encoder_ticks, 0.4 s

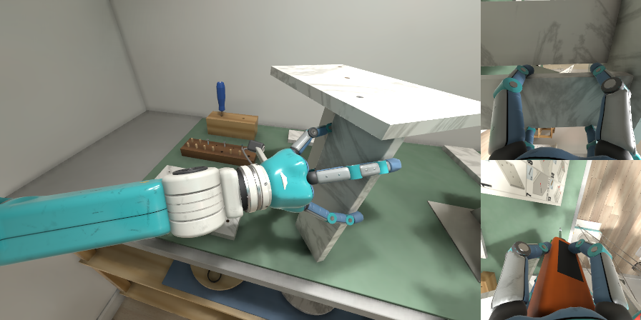R joints 67 79 -61 127 -86 87 98, 363 -303 310, 1 1 -100, -82 58 0, 37, tips 0 -26 122, 24 0 122, 0 24 122, -26 0 122. L joints 21 22 -59 103 -27 -6 -81, 390 -77 209, 49 -87 -1, 61 34 71, 118, tips 0 63 125, 60 0 125, 0 -68 123, -65 0 124. Torso joints 620. Base. Head 14 39. Camera 160 21 386, 76 19 -62, 25 -97 0
2807,2946,1353,3489,1067,3039,3160,37,0,-26,122,24,0,122,0,24,122,-26,0,122,2283,2294,1373,3214,1745,1978,1131,118,0,63,125,60,0,125,0,-68,123,-65,0,124,620,0,0,2048,2210,2486

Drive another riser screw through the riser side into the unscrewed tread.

2807,2947,1353,3489,1068,3040,3160,22,0,11,95,-22,2,79,1,-22,78,22,2,78,2273,2288,1380,3203,1733,1996,1123,103,-1,15,120,-7,0,104,-6,0,112,10,0,104,620,0,0,2048,2209,2486
